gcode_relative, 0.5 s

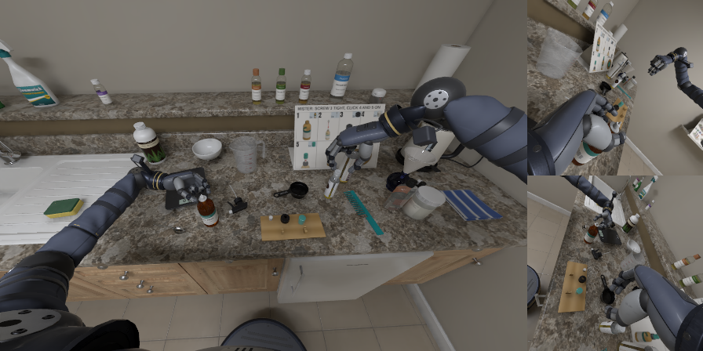R 518 -156 1192, 0 0 -100, 29 96 0, 30, tips 15 25 124, 23 69 125, 7 70 125, -10 40 66, -22 39 60. L 460 263 1069, -56 -81 -19, -82 57 2, 21, tips 15 -23 124, 15 -72 126, 7 -45 71, -10 -39 64, -22 -40 57. Base. Head 8 45. Camera 131 11 1517, 70 10 -71, 14 -99 0

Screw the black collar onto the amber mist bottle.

T1 G91 G1 X0.0 Y0.0 Z0.0 A0.0 B0.0 C0.0 S29.5
T2 G91 G1 X20.4 Y29.3 Z7.3 A0.0 B0.0 C0.0 S20.8
T2 M100 (index) 0.1 0.1 -1.0
T2 M100 (middle) 0.0 1.2 2.0
T2 M100 (ring) 0.0 -0.9 1.6
T2 M100 (little) 0.8 1.0 2.6
